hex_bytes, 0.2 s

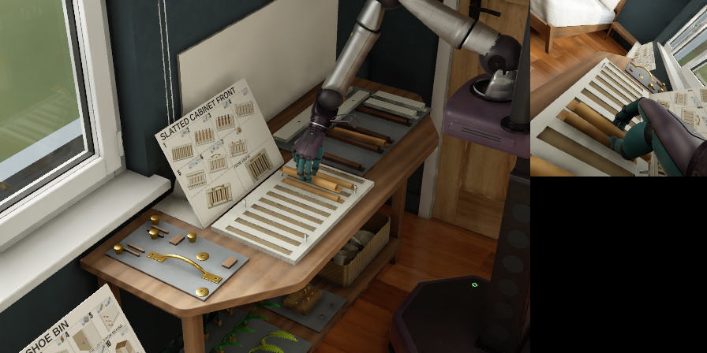R 122 1312 1988, -1 100 -3, -57 -3 -82, 16, tips 15 33 124, 23 64 125, 7 64 125, -10 43 56, -22 42 51. Base. Camera 1382, -1 55 83, 100 1 0

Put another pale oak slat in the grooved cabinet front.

8299F58777FF8017DEFCF800800800800800800800800800800800800800800800800800800
